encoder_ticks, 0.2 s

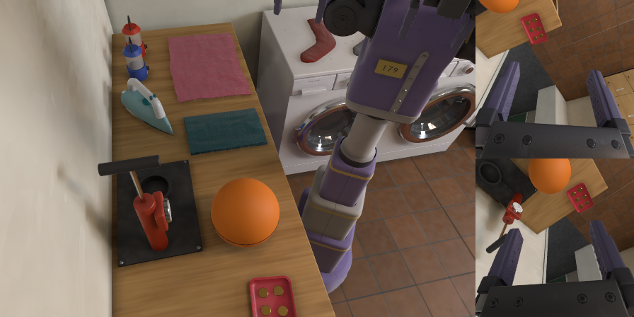R joints 8 138 24 99 -35 106 -155, 219 -245 1547, 0 0 -100, 0 100 0, 68. L joints 157 -6 -127 52 -16 108 -134, 277 -25 1586, 0 0 -100, 0 100 0, 68. Torso joints 677. Camera 834 -152 1904, -57 -19 -80, -34 94 2
2138,3619,2318,3173,1649,3249,280,68,3837,1985,599,2642,1869,3282,526,68,677

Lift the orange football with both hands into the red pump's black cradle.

2138,3619,2318,3171,1649,3251,279,68,3838,1986,600,2644,1869,3282,527,68,677
